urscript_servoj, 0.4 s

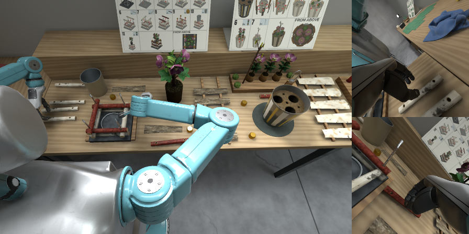R joints 75 47 -84 126 33 -86 77, 470 -174 75, 4 -8 -100, 100 0 4, 0, tips 16 43 122, 21 54 123, 5 58 124. L joints 92 35 -102 62 112 -110 -150, 466 306 70, -4 0 -100, 100 3 -4, 27, tips 15 -26 124, 22 -68 125, 4 -68 125. Torso joints 316. Base. Camera 2 -293 787, 51 -1 -86, -2 -100 -1
servoj([1.3010, 0.8195, -1.4594, 2.1954, 0.5721, -1.5051, 1.3497]) # right
rq_move(255) # right
set_thumb([0.016, 0.043, 0.122]) # right
set_index([0.021, 0.054, 0.123]) # right
set_middle([0.005, 0.058, 0.124]) # right
servoj([1.6089, 0.6070, -1.7783, 1.0745, 1.9613, -1.9262, -2.6221]) # left
rq_move(184) # left
set_thumb([0.015, -0.026, 0.124]) # left
set_index([0.022, -0.068, 0.125]) # left
set_middle([0.004, -0.068, 0.125]) # left
set_torso([0.316])
set_base([0.000, 0.000, 0.0000])

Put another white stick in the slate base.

servoj([1.2815, 0.8121, -1.4770, 2.1783, 0.5423, -1.4713, 1.3711]) # right
set_thumb([0.015, 0.043, 0.124]) # right
set_index([0.021, 0.051, 0.125]) # right
set_middle([0.004, 0.053, 0.125]) # right
servoj([1.6065, 0.6051, -1.7787, 1.0703, 1.9607, -1.9255, -2.6246]) # left
rq_move(183) # left
set_torso([0.317])
set_base([0.000, 0.000, -0.0001])
